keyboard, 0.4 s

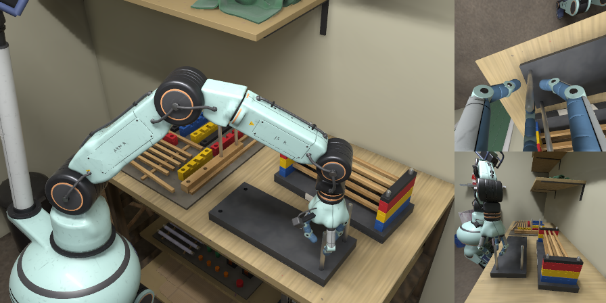R 201 899 786, 0 100 -1, -2 1 100, 37, tips 0 -27 147, 23 13 147, -22 13 147. Base. Camera 1033, -2 61 79, 100 4 0

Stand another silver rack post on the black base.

> r50 z2
